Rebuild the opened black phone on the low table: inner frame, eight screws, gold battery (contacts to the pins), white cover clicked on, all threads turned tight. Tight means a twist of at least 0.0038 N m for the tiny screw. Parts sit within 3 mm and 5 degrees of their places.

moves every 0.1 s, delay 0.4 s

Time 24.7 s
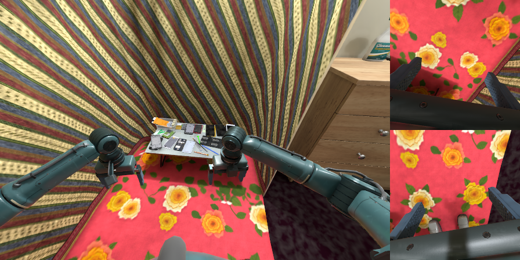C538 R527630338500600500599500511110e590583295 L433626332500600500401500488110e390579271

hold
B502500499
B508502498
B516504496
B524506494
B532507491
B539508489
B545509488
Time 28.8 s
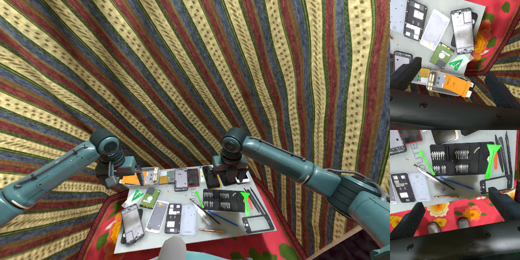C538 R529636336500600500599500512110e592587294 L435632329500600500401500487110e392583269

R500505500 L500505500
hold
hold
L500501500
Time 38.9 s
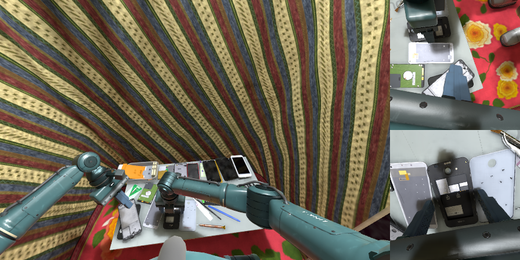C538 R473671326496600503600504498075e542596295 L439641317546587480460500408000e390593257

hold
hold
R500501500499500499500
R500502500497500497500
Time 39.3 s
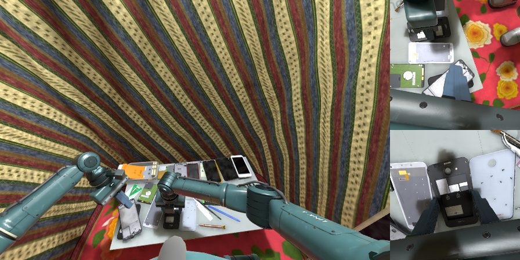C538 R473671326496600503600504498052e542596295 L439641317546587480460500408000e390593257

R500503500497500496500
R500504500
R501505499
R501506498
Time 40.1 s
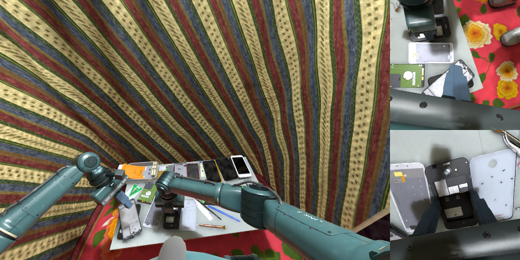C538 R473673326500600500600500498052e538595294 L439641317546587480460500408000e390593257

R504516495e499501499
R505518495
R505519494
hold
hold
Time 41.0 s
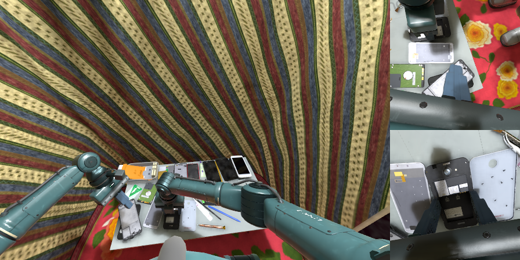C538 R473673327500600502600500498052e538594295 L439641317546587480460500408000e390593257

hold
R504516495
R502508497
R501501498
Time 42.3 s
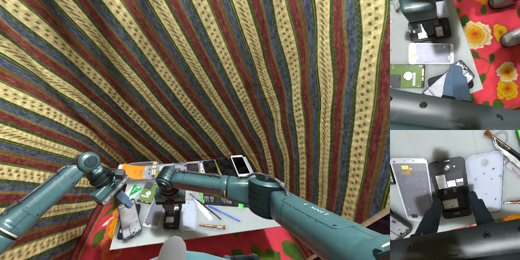C538 R477665325500600500600500507047e545592299 L440641317547586480461500408000e390593257

R543501489499467500500 L545513506497488479500
R542501487499466500494 L545514506497487480500
R543500486499466500500 L545514506497487479500
R543500487500467500495 L544513506497488479500
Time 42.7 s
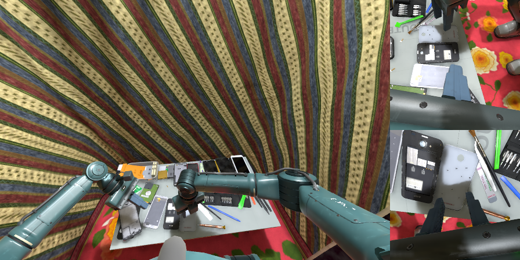C538 R495664320500600501585500552038e565589301 L455646318569571486475505403000e397601254

R543501488500467500500e535481492 L544513507497488480500
R539501489500469500500 L540512507497488481500e533510499
R524500493500480500500 L525508503498492488500
R508500497
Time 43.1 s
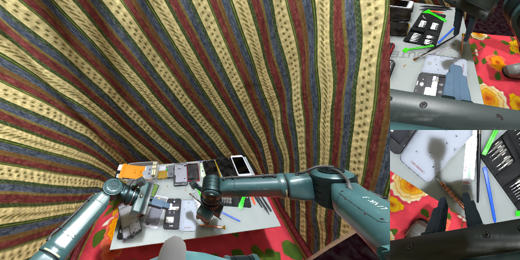C538 R514664315500600500549500587027e583583299 L475652321589545498495505400000e411610251

hold
L499500500
R500503500
R499513502499501499500
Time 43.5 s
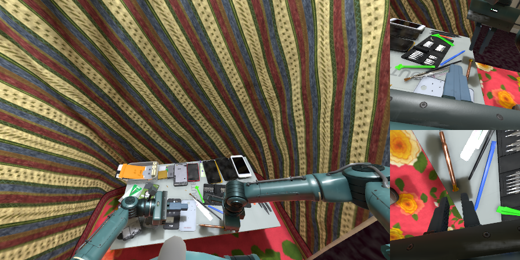C538 R529664310499600500509500600022e596577295 L491657323597521511511500401000e424615250

R498523503499502499500
R498523501
R499517501
R500511501
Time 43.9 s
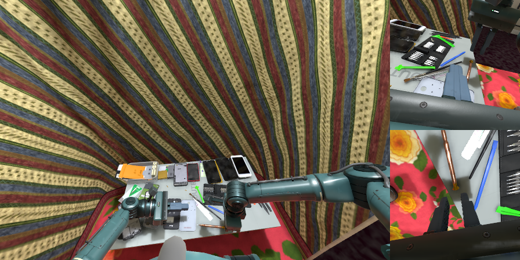C538 R529664310500600500508500600022e596577295 L491657323597521511512500401000e424615250

R500508500
hold
hold
R500500500500500500478
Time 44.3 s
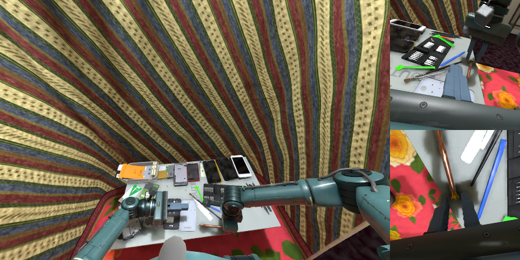C538 R529673311500600499510501599022e593581295 L491657323597521511511500401000e424615250

hold
hold
hold
hold
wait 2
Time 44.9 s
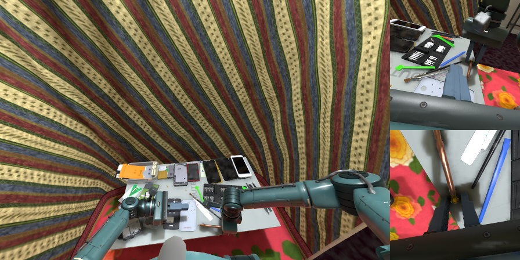C538 R529675311500600499510501599022e592582295 L491657323597521511511500401000e424615250

hold
hold
hold
R498487502
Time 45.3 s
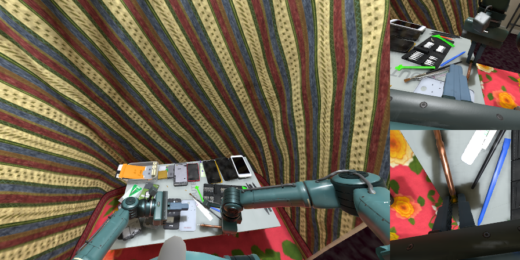C538 R529675311500600499510501599012e592582295 L491657323597521511511500401000e424615250

R494476504
R484477510
R473486516
R467489520
R467487520501501501500
R474478514e482491513
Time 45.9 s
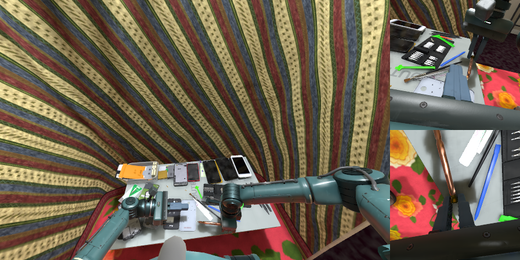C538 R527669312500600499510501599012e593580296 L491657323597521511511500401000e424615250

R482469508
R483464504
R480463503
R476468503
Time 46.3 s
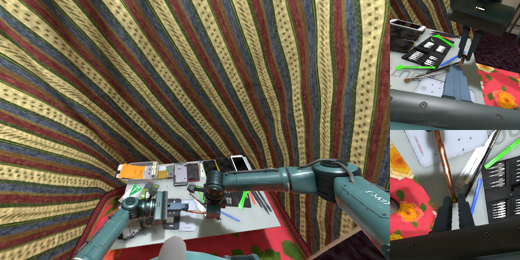C538 R513663320500600500511500599012e582580301 L491657323597521511511500401000e424615250

R472474503
R472483503
R475489503
R486495501
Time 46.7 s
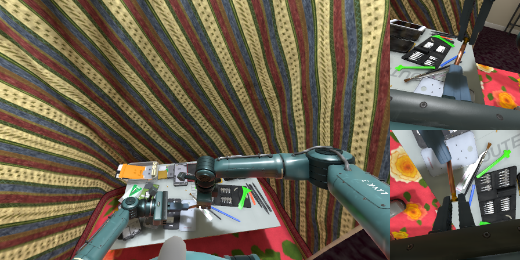C538 R505647322500600500511500599012e578574306 L491657323597521511511500401000e424615250

R495498500
hold
hold
hold
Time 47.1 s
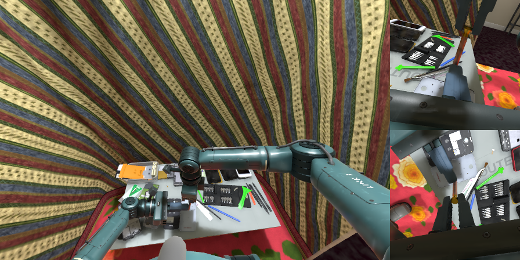C538 R494641323500600500511500599012e568572310 L491657323597521511511500401000e424615250

hold
Le495498503
Le487494507
Le483492509
Le483491510
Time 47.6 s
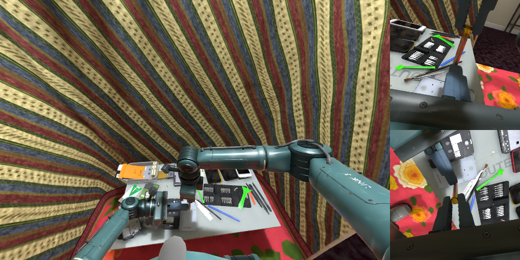C538 R494640323500600500511500599012e567572310 L491657323597521511511500401000e424615250

Le484490511
L500500500e485490512
Le486490512
Le488489512
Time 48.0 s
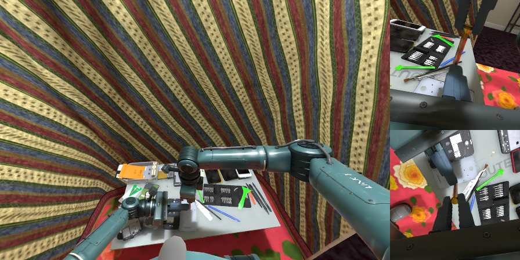C538 R494641323500600500511500599012e567572310 L491657323597521511511500401000e420613252

L499500500e489489512
Le491489512
hold
L500500500
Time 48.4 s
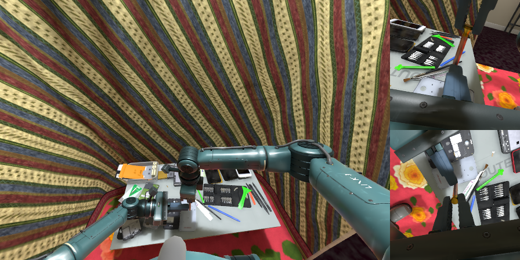C538 R494640323500600500511500599012e567572310 L491657324597521511512500401000e413609257

hold
hold
L489498499
R500500501500502500500 L478496499500498500510e486499489
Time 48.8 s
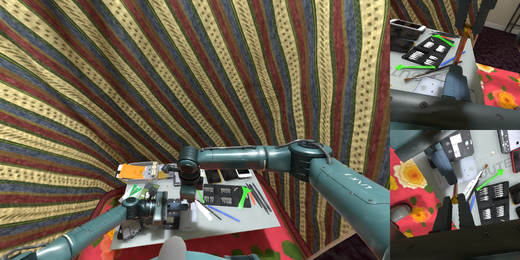C538 R494641323500600500511500599012e567572310 L491657324597521511512500401000e409605261

R498501503499511500500 L477497503500493500507e487503482
R496501504498522500500 L484499507500489500508e493506479
R494501504498527500500 L488501510500486500500
R494502504499528499500 L489502511500484500504
R494502505499529499500e493503500 L490502512500484500500
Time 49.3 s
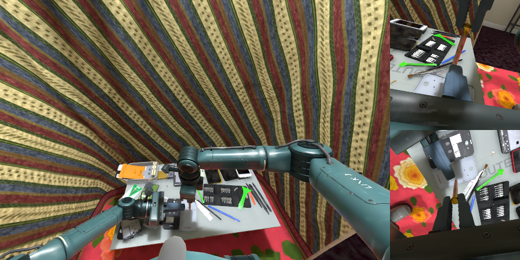C538 R494641323500600500512500599012e567572310 L486656323597521513513500401000e406604259

R495502505499529500500 L490501512500484500503e504510478
R495501505498528500500 L489501511500484500500e506510477
R494501505498528500500 L489502511500483500504e505508480
R494502505499528500500 L489502512500483500500
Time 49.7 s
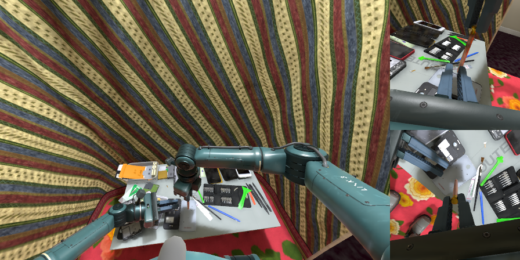C538 R491641325500600498548502588012e564575309 L480656327593521532532500405010e404607250

R495501505499528500500 L490502510500485500500
R495501505498528500500 L493501506500491500500
R495502505499526499500
R496504504499519499500
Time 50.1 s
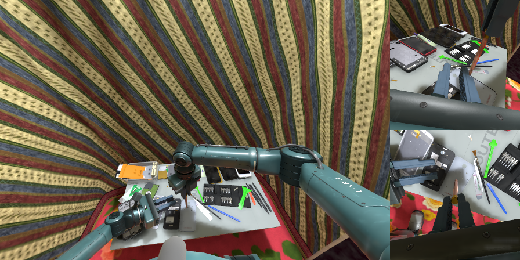C538 R489642327498600495581504559012e562576309 L475657332582521553555500416017e405610242

R498506502500510500500
R499508500500504500500
R500508500
R500505500
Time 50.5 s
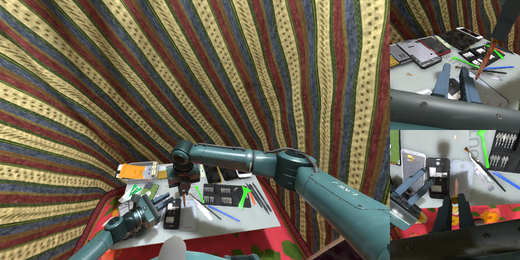C538 R487642330497600494598504521012e559579308 L472657335573521564566500425017e407612237

hold
hold
R513497505501500501500
R525495510502501501500
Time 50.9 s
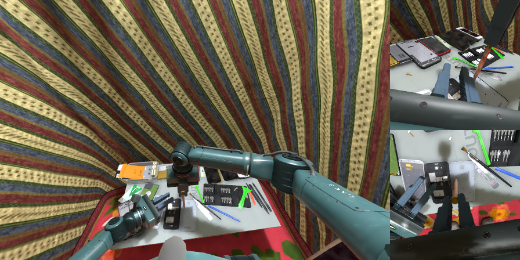C538 R486645330497600494599504512012e558581307 L472657335573521564566500425017e407612237

R522498509502501500500 L500500500500499500500
R511503504
hold
R502502500
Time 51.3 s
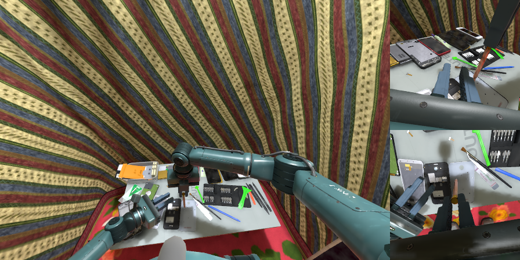C538 R488645331496600495599504512012e560581307 L473657335574521564566500425017e407612237

hold
R500500500
hold
R498500498 L501500501
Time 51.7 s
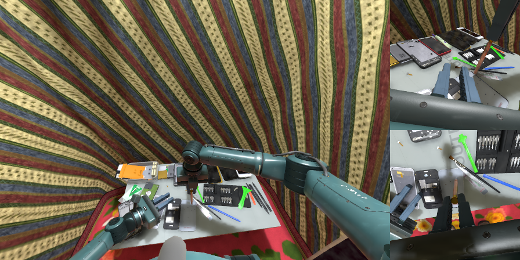C538 R494646333496600497599504511012e566580306 L472657335573521565567500425017e407612237

R498502497 L502501501
R499503498
R500503499
R501502500e501497501
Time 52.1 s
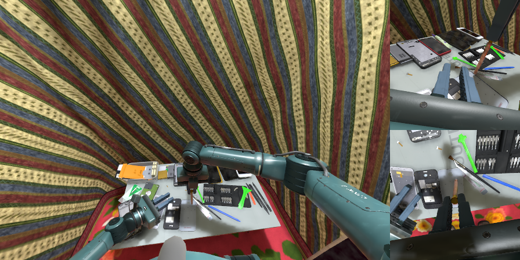C538 R494646333496600497599504511012e566580306 L473657335573521565567500425017e407612237

hold
R502499501
R502499501
R501498501
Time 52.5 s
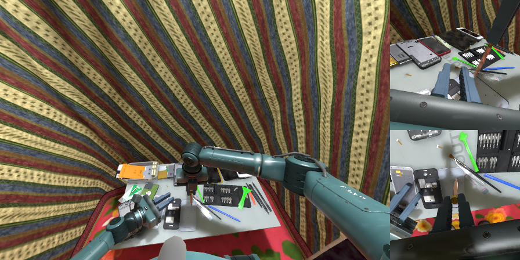C538 R494647332496600497599504511012e566581306 L473658335573521565567500425017e408612237

R500497501
R499493501
R495490502
R484492507
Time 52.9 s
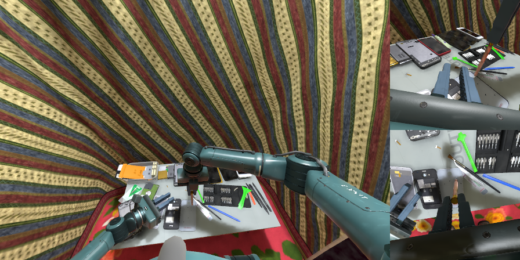C538 R495647333496600497599504511012e566580306 L473658335573521565567500425017e408613237

R473495512
R470497513
R474499512
R484502508
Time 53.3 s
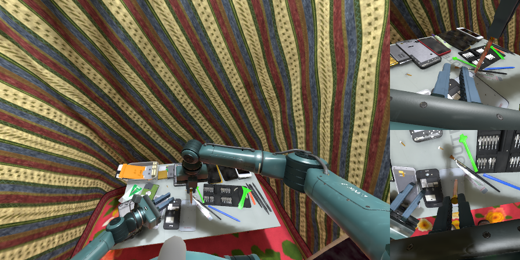C538 R493644334496600497599504511012e566579307 L473658335573521565567500425017e408613237

R495504503
R500504500
hold
hold
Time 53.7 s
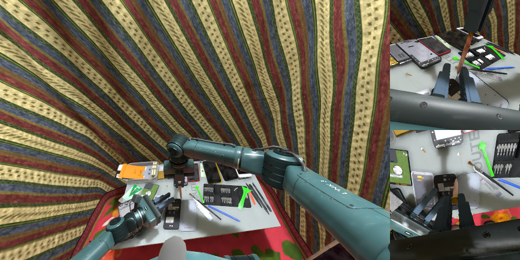C538 R481643339496600496599504511012e552578308 L473658335573521565567500425017e408613237

hold
R501501500
R501502500
R500502499
R500502500
R500502500
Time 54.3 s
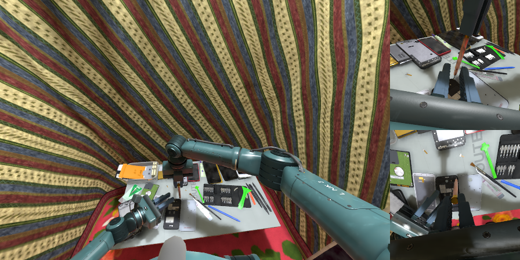C538 R481644339496600497599504511012e550578308 L473658335573521565567500425017e408613237

hold
hold
R501503499 L508499503
R501505499 L515498506
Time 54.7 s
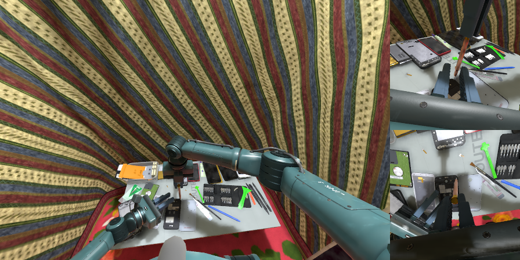C538 R481645339496600497599504511012e550579308 L473658335573521565567500425017e408613237

R501506499 L518498508
R501507499 L516499508
L514500507
L513500506
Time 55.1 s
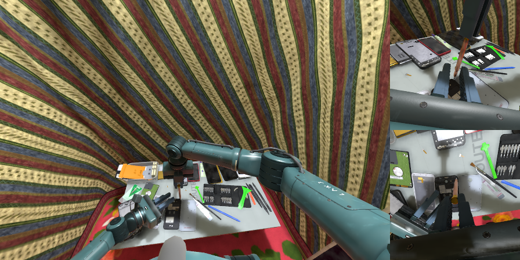C538 R481645339496600497599504511012e551579308 L474658336573521565567500425017e409613238

L516500510
L520500515
L523500517
R501507498 L522500517
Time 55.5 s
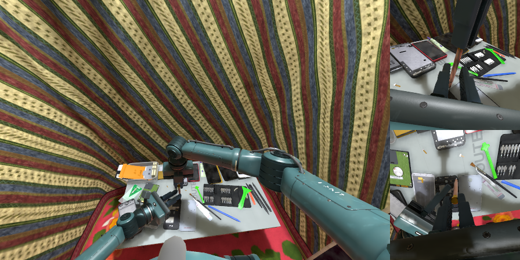C537 R482643342496600497599504512012e551576311 L482655342572521566567500426017e414611244

L510500514
R501507499500500499500 L497500509
L485501499500500500500
L480501488
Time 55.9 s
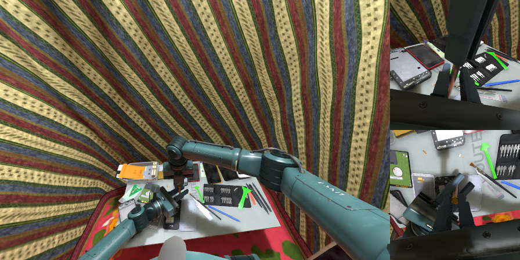C538 R481645339496600497599504511012e551579308 L489657345573521565567500426018e419614248

R502507499500500499500 L477501482
L478501482
L490501485
L504500489
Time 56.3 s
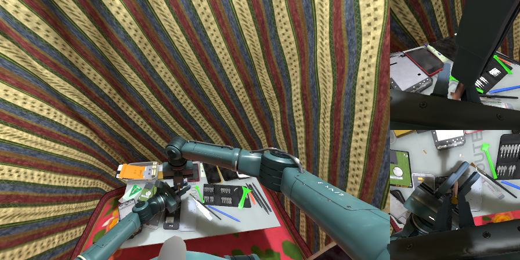C538 R481645339496600497599504511012e550579308 L489657349573521565566500425018e421614251

R502507498500500499500 L515500501
L520501512
R501507499500500499500 L524500517
L522500518
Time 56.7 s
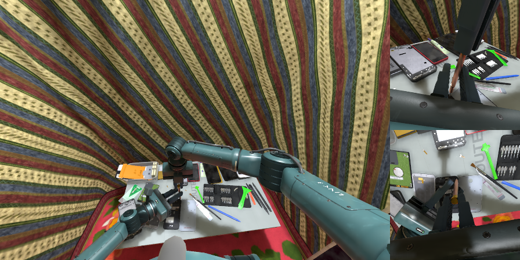C538 R481645339496600498599504511012e550579308 L482657341573521565566500425017e414614243

L512500515
R500507499500500499500 L497500510
L485500500
L480501488
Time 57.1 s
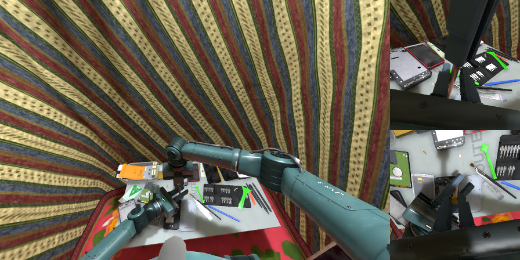C538 R481645339497600499599503512012e551579308 L489657345573521565567500426018e420615247

L477501482
L479501482e479498482
L490501485
R503507498500500499500 L503501489
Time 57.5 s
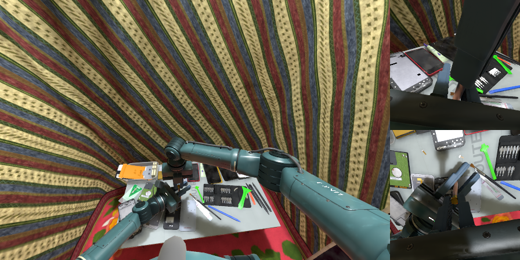C538 R481645339498600499599502512012e550579308 L489657348573521565566500425017e421614251

R503507498500500498500 L515500501
L521500513
L524500517
L522500518
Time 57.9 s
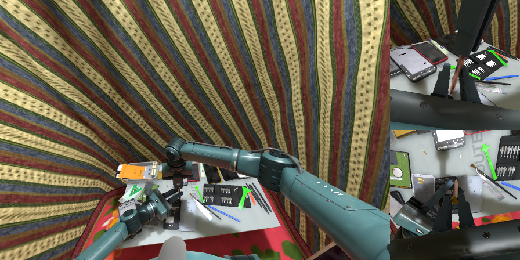C538 R481645339497600499599503512012e550579308 L482657341573521565567500425017e414614243

L510500515
R500507499500500499500 L497500511
L485501499
L480501487
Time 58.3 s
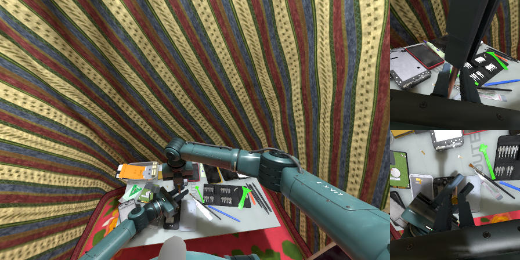C538 R481646339499600499599501512012e550579308 L489657345573521565567500426018e419615247

L477501482
L477500482
L479501481
L480501482
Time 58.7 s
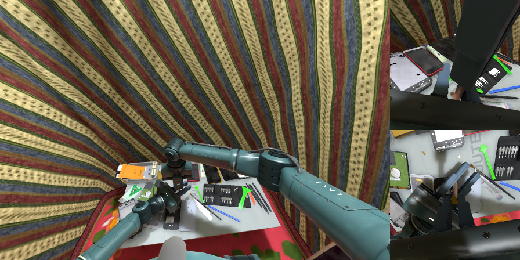C538 R481646339499600500599501512012e549579308 L490657348573521565566500425018e421614251

L480501484
L481501488
L489500494
hold
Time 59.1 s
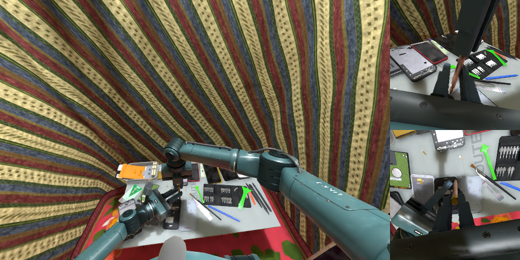C538 R481646339499600500599501512012e549579308 L480657341573521565566500425017e413614242

hold
hold
R501502500
R501499501499500500500
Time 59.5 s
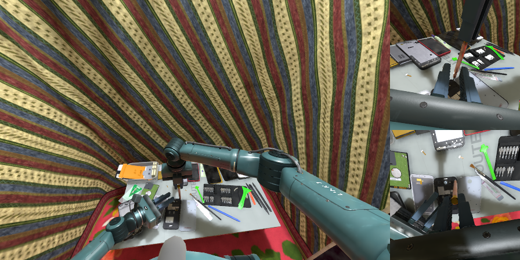C538 R481646339499600500599501512012e549579308 L473657335573521565566500425017e408613237

R500499501
hold
hold
R500501500
R500502500
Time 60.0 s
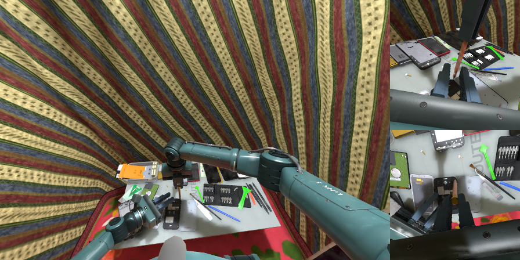C538 R481645339499600499599501512012e550579308 L473657335573521565566500425017e408613236

R501502499
hold
hold
R500503500
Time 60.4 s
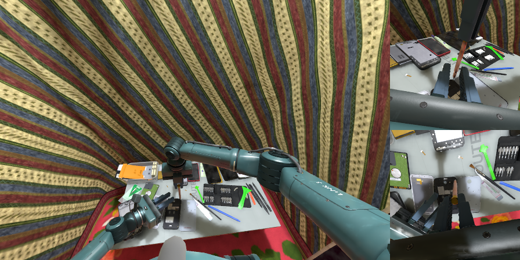C538 R481645339499600499599501512012e549579308 L473657335573521565566500425017e408613236

hold
hold
R500500500
R500498500
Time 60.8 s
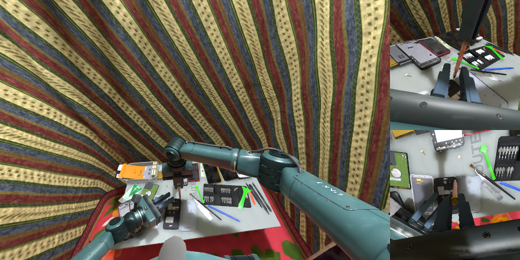C538 R481645339499600499599501512012e550579308 L473657335573521565566500425017e408613236

hold
R500500500
hold
R500501500
R500502500
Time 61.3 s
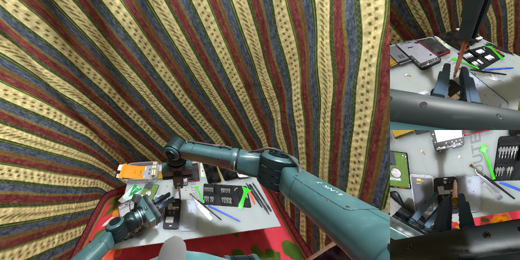C538 R481645339499600499599501512012e549579308 L473657335573521565566500425017e409613236

R501503499
hold
hold
hold
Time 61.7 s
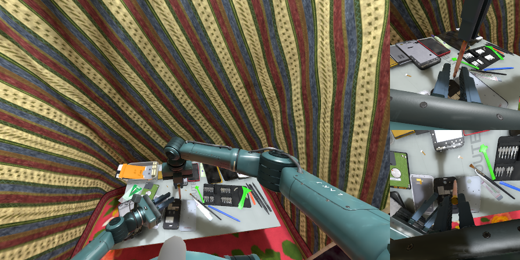C538 R481645339499600499599501512012e549579308 L473657335573521565566500425017e408613236

R500500500
R500499500
hold
hold
hold
